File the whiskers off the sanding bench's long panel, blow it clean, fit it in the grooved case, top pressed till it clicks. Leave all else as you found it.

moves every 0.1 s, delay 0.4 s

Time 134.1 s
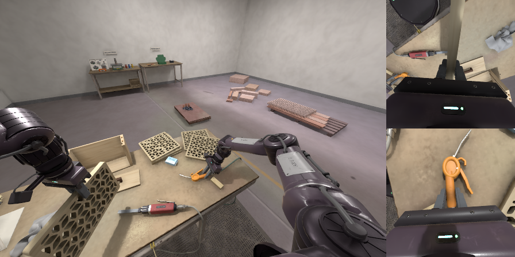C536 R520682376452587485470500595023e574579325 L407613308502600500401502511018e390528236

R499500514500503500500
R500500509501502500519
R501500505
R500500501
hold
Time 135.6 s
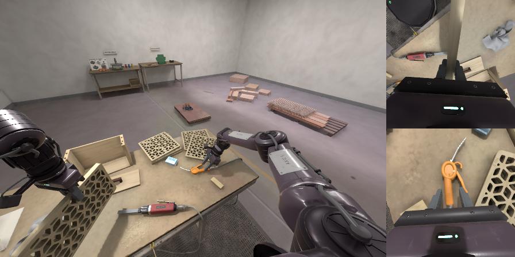C536 R518671386451586489477500597042e571575327 L399613304499600500401499517018e387528231

R452500457499500512500e513506493 L462500480501508504500e496499480
R452501457499500512500 L462500479501508503500e496500480
R452500457499500512500 L462500479501508503500e496501481
R453501457498500512500 L463501479501507504500e497501482
R452501458498500512503 L463501480501507504500e498501483
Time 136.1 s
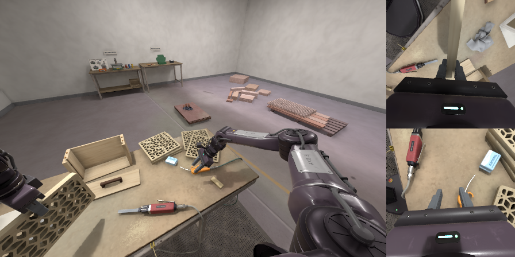C536 R497660367437577487478498597042e584573322 L378612293493600503406492532018e383529218

R452501459499500512500 L465500481501508504500e498502484
R451499460499500512494 L467499482501507504500
R450499461499500512500 L475500486501505503500
R450500462499500511489 L483500490500504502500e498506494
R449499464498500511500 L492499495
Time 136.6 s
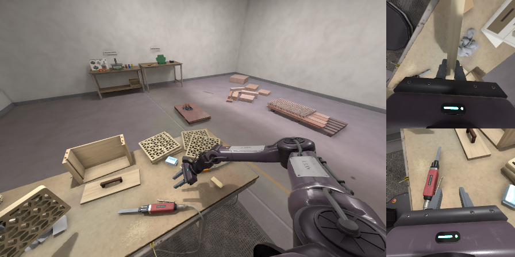C535 R470660345422560485478496598042e583581321 L357613283488599507412486546018e380532206

R449498466498500511491
R448497468499501511500
R447497469500501510492
R447497469499500510500
R447497470499500510493
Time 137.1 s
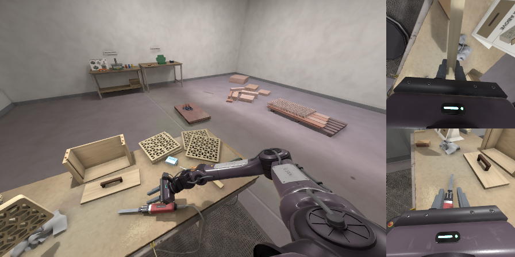C535 R441658324411542483479494598025e570595321 L349613278486599509416483551018e379535202

R447497470499500510500 L502500499
R447496471499501510497
R449497472499501509500
R453497474499500508495
R463498479500500507500
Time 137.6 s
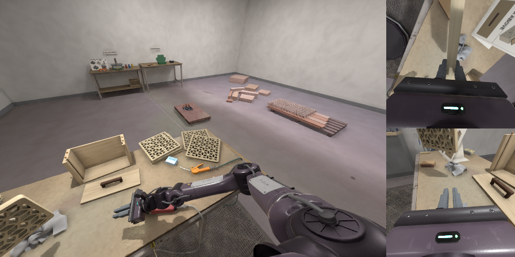C535 R411656307404524483481492598010e547609316 L349613278486599508416483551018e379535202

R476499486500501505500
R489500493
R498500498500500501500
hold
R501501500
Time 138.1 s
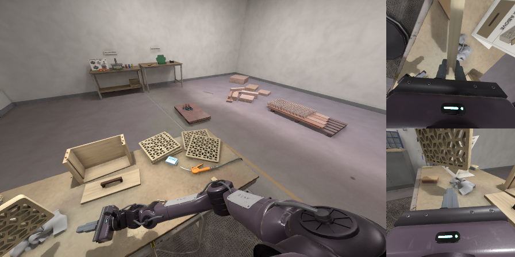C535 R388654295402510483483492598000e526615304 L349613278486599509416483551018e380535202

hold
hold
R501499499 L501497499
R501493500e499488504 L502491499e501490502
R501485500e499480504 L502484500e501482502
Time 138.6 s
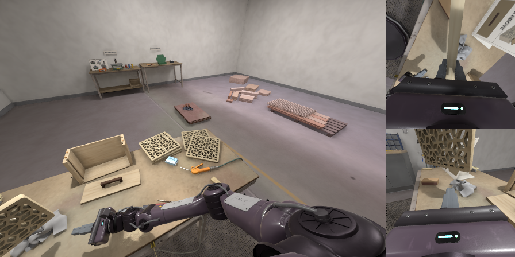C535 R387654295402509483483492598000e524616303 L349613278486599508416483551018e380535202

R501478500e500476504 L502478499e501477502
R502476499e501476505 L502475499e502475502
R502477500e501476505 L502476499e502475503
R501481500e500478503 L502480499500500501500e501477503
R501483500e499479502 L501482500e501478503
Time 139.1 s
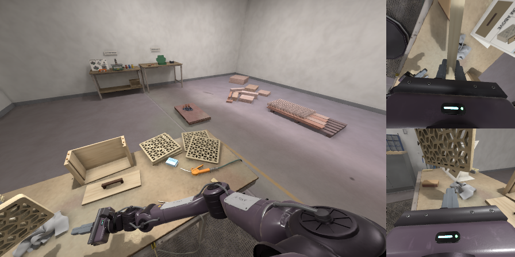C535 R387653294402509483483492598000e525615304 L349612278486599509416483551018e380535202

R501483499e499478502 L501481500e501478503
R501481500e499477502 L502480499e501477503
R501480500e499477502 L502480499e501476503
R502485499e498478501 L502483499e501477503
R502492499e498484500 L502490499e501483504
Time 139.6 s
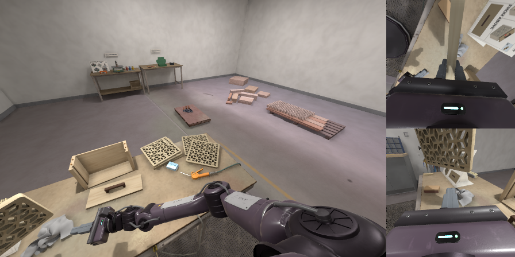C535 R387653294402509483483492598000e525615304 L349611279485598509416483551018e380535202

hold
R500500500
hold
hold
hold
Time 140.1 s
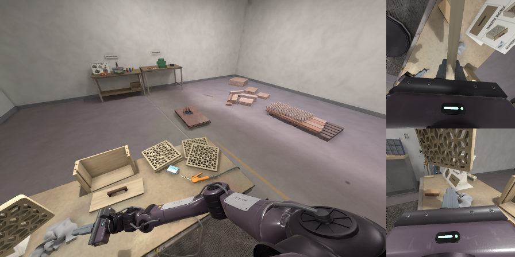C535 R387655294402509483483491598000e524615304 L349613278485598509416483551018e379535202

B502501496
B507504486
B515508472
B524512459
B530515447
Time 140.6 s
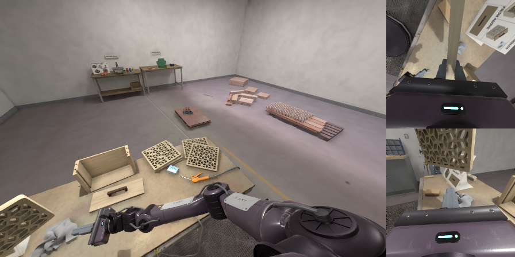C535 R387654295402509483483491598000e524615304 L349613278485598509416483551018e379535202

B535517438
B538518432
B539519430
B538518431
B536517436
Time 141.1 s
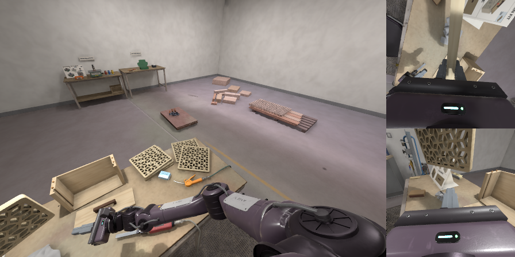C535 R387655295402509483483492598000e524615304 L349613279485599509416483551018e380535203

B532515443
B526513453
B519510465
B511506479
hold
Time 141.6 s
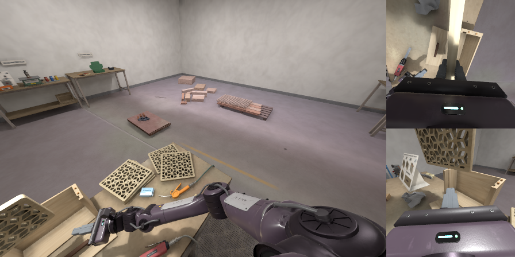C535 R388655294402509483483492598000e525615303 L350613278485599509416483551018e380535201

hold
hold
hold
hold
hold
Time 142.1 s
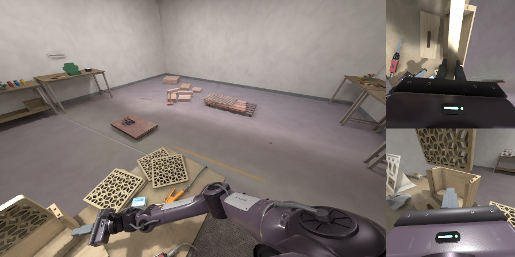C535 R388654294402509483482491598000e525615303 L350613278485598509416483551018e380535201

hold
hold
hold
hold
L502506500500500501500
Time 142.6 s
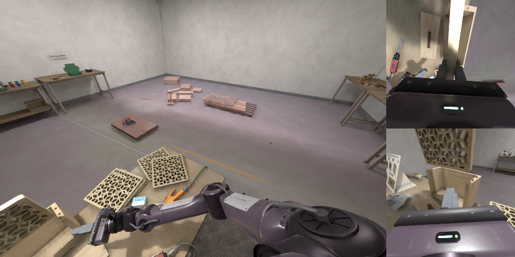C535 R387654294402509483483492598000e525615303 L349613278485599509416483551018e380535201

L501512501500500502500
L501513501501500502500
L502511501501500502500
L502506499
L502501499
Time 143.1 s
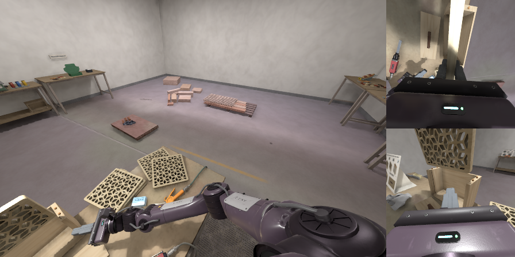C535 R387654294402509483483491598000e524615304 L349616279484598509416482551018e379536202

hold
hold
hold
hold
L502499499
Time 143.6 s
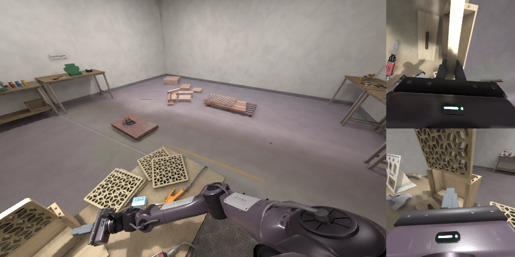C535 R387654294402509483483491598000e524615304 L349619279482598510416480551018e379538202

L503499500
hold
L502499500
hold
L501499499
L501501499
L500505499500500501500
L500508499
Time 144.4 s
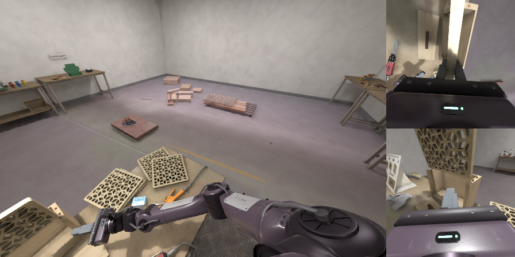C535 R387654294402509483483492598000e524615303 L350619279482598510416480551018e379537202

L501509499e498505504
L502507499e498506504
L503504499499500500500e499504504
L501501500498500498500
L497500502497500494500
L494500505495500493500
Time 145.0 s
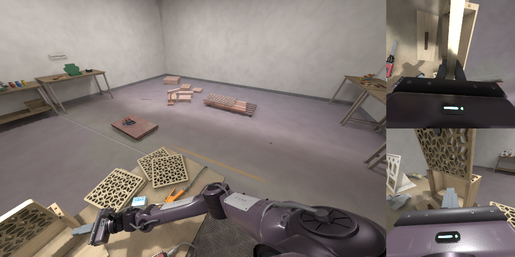C535 R387654294402509483483491598000e524615303 L349623279482598509416480551018e378540202

L492502506494500493500
L492503507494500494500
L494504507494500495500
L497503506496500498500
L501501504498500500500
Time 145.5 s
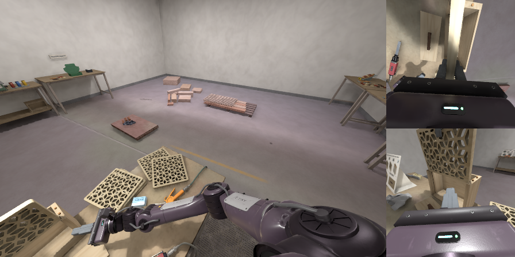C535 R387654295402509483483491598000e524615304 L347624281491600503415491552018e379540213

L502499502
L502499501
L502501500502500500500
L501503498503500499500
L500505497
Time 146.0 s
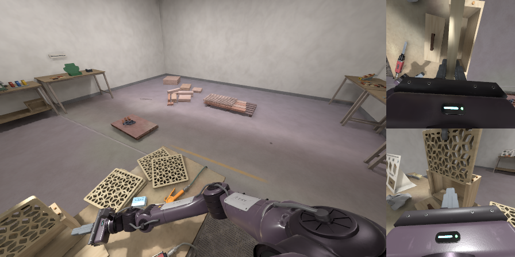C535 R387654294402509483483492598000e525615303 L344625284498600495415501552018e381540224

L500506496502500499500
L500505496
hold
hold
hold
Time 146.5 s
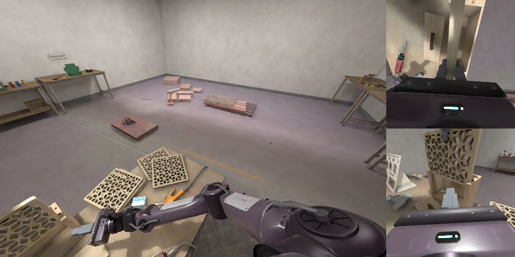C535 R387654294402509483483491598000e525615304 L343627284499600498415500552018e380542221

R513500502500500502500 L502509499
R527499505500500503500 L501520499500500500500
R540499509499500504500 L502531499
R549498510499500506500 L502538499
R552499511499500507500 L501543498e497526506
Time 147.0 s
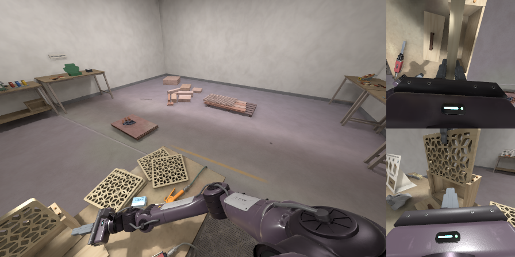C535 R389654295402508483483491598000e527616304 L343630283499600499415500552018e379543221

R549498510499499507500 L501543498501500500500
R538499507499499505500 L501543498
R527500505499500503500 L501541499e501524510
R514500503500500502500 L501534499
L501526498
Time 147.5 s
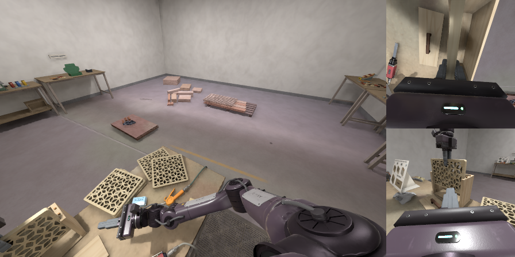C535 R414653300401498483484491598000e549616309 L343652283500600499415500552018e377555223

R501500499 L501517499
L501510498500500500526
L501504499
hold
hold
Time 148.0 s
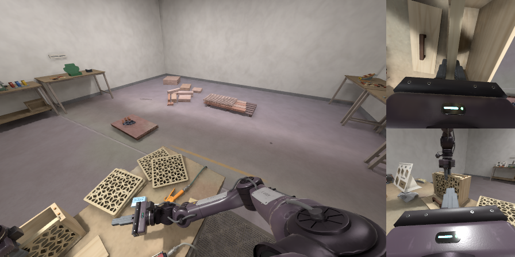C535 R421653301402496483484491598000e555615309 L343669282500600499415500552018e378565226

hold
hold
hold
hold
L502499499
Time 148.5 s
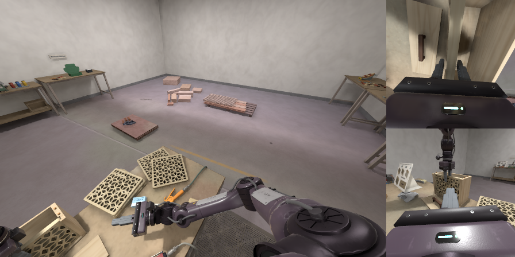C535 R421653302402496483484491598000e555615309 L342670283500600499415500552044e379566227

hold
hold
hold
hold
hold
R502501501
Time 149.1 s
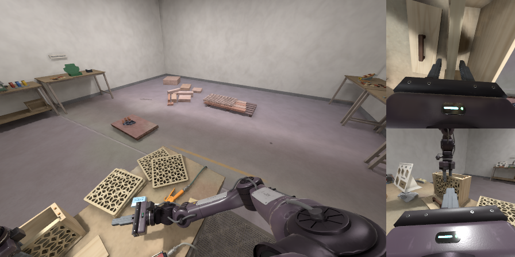C535 R421653302402496483484491598000e555615309 L342670282500600500415500552044e378566227

hold
hold
hold
L501489500
L502475499
L507463498
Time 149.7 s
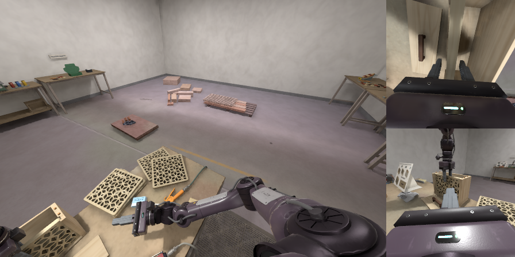C535 R421653302402496483484491598000e555615309 L342670282500600499415500552044e378566227

L515459495500501500500
L530471491500503500500
L545489487500504500500e496488472
L552503485500505500500e498493478
L550513486500505499500
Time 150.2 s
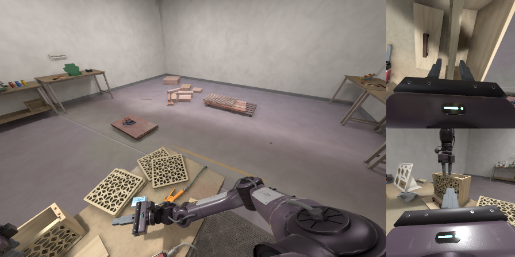C535 R421653302402495483484491598000e555615309 L345655282500600500415500553044e376559220

R501501500 L539528489500504499500
L527542493500503500500
L515549497500503500500
L505547499
L501537499
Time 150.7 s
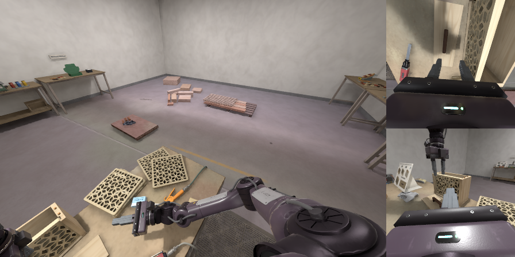C535 R421653302402495483484491598000e554615310 L369658275500600500420500560044e374558209

L501526499
L501513500500501500500
hold
hold
hold
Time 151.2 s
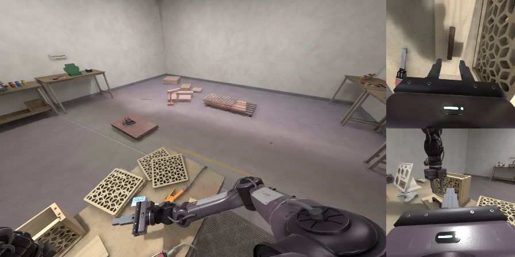C535 R421653302402496483484491598000e555615309 L373680274500600500421500562044e376567215

L499510496e500499503
L496522492e501503503
L493532489e502509505
L492539488500501500503
L494537491
L497529495501500500496
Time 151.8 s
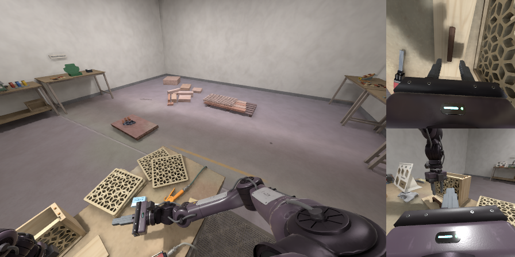C535 R421653302402496483484491598000e555615309 L372684273500600500422500563044e376569216

L500520498
L501513499500500501460
L501507500500500501460
L501502500500500500460
L501500500500500500465
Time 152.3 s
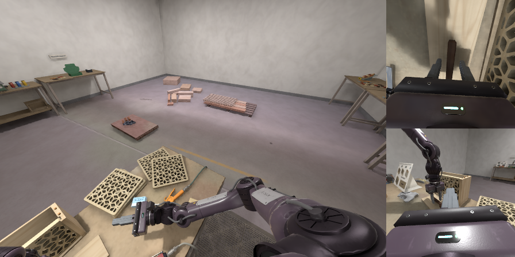C535 R421653302402496483484491598000e555616309 L369703268501600500422501563047e378578220

hold
hold
hold
hold
hold
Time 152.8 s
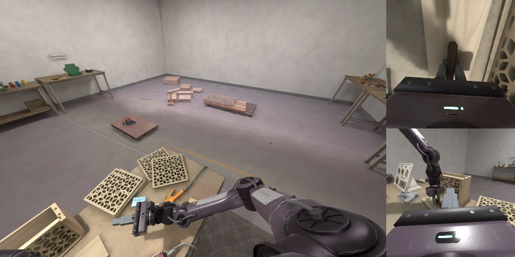C535 R421653302402496483484491598000e555616309 L369705268500600500423500563018e379580221

hold
hold
hold
L500500501
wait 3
L501494500
L501486500e495491489
L500471500
L501458499
L501450500
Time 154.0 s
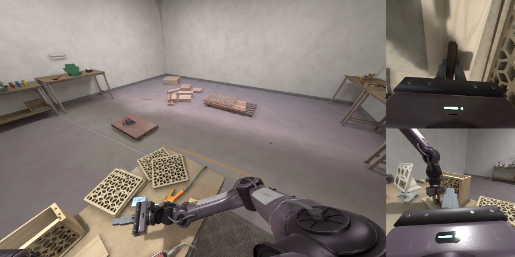C535 R421653302402496483484491598000e555616309 L369704268500600500423500563018e379579221

L502447499
L501446500
L500446500
L497447502e500478486
L491449504500499500500e500476492
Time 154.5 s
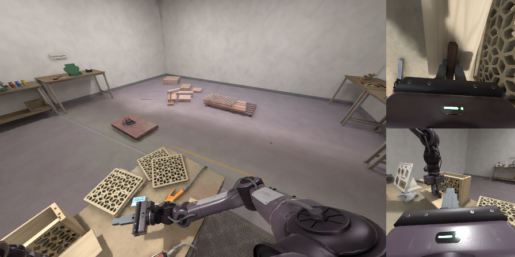C535 R421652302402496483484491598000e555615309 L369681269500600500423500563018e375568209

L479456509500498500500e501479504
L468465514500497500500e501485515
L459477518500496500500
L454488521500495500500
L452496520500495501500
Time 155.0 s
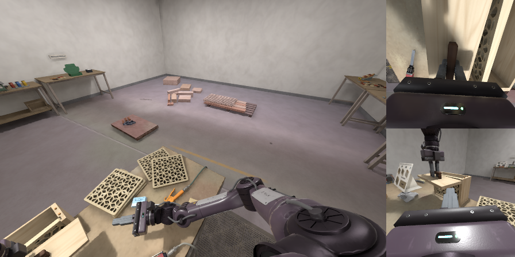C535 R421653302402495483484491598000e555616309 L363653271500600500422500562018e375557203

L453500520500496501500
L460505516500496501500e514506553
L470509512e516510548
L484509507500499502500
L496508502
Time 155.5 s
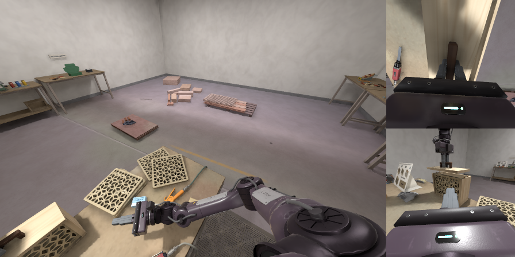C535 R421653302402496483484491598000e555615309 L338646282501600500417501555018e377557223

L502505498
hold
hold
L502500499
hold
